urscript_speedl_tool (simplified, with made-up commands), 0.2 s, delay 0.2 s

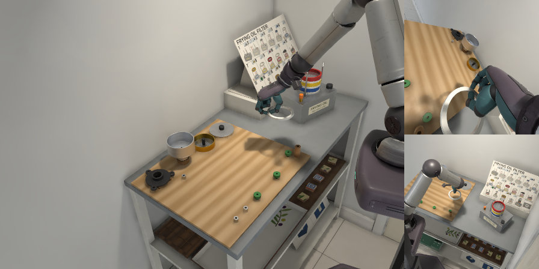R 194 725 1100, 0 100 0, -100 0 9, 0, tips 17 35 106, 19 54 108, 7 45 63, -10 43 56, -22 41 51. Base. Camera 1769, -5 59 81, 100 8 0

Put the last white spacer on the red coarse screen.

speedl(in_tool([-0.192, -0.056, -0.051, 0.00, 0.01, 0.69]), a=5)
rq_move(255)
set_thumb([0.000, 0.000, 0.000])
set_index([0.000, 0.000, 0.000])
set_middle([0.000, 0.000, 0.000])
set_ring([0.000, 0.000, 0.000])
set_little([0.000, 0.000, 0.000])
set_base([0.000, 0.000, 0.00])
